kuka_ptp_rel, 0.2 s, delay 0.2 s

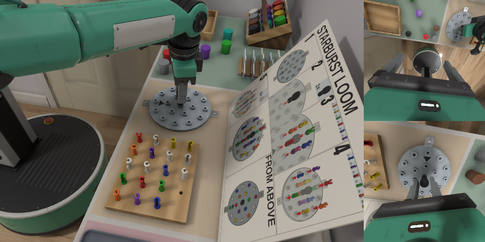R joints 91 19 -102 79 -87 79 -140, 660 -54 855, 0 0 -100, -34 94 0, 30. L joints 110 37 -86 100 -71 102 -114, 551 155 1119, 0 0 -100, 0 -100 0, 110. Torso joints 572. Camera 756 -556 1302, -12 67 -73, 98 22 4

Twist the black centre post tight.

R: PTP_REL {A1 0.07, A2 0.06, A3 -0.01, A4 0.00, A5 0.12, A6 -0.04, A7 -1.61}
R: GRIP(18.5)
L: PTP_REL {A1 0.07, A2 -0.08, A3 0.03, A4 -0.17, A5 0.07, A6 0.10, A7 -0.06}
SET_torso({t1 -1.3})
